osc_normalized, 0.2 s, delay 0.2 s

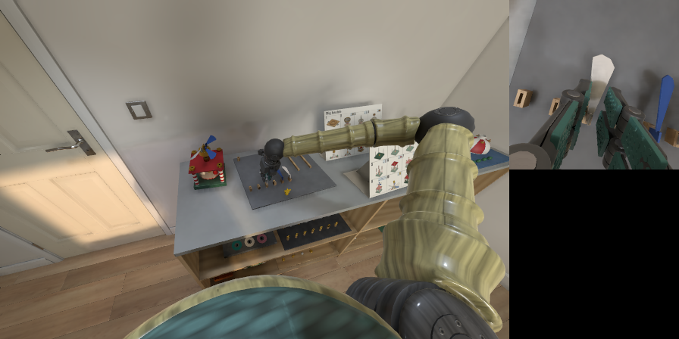R 692 -304 874, 33 -2 -94, -4 -100 1, 18. Base. Head -21 42. Camera 129 -30 1488, 69 -26 -68, -35 -94 0

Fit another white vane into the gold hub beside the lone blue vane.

[0.000, 0.000, 0.000, 0.000, 0.000, 0.000, 0.67, 0.000, 0.000, 0.000, 0.000, 0.000]
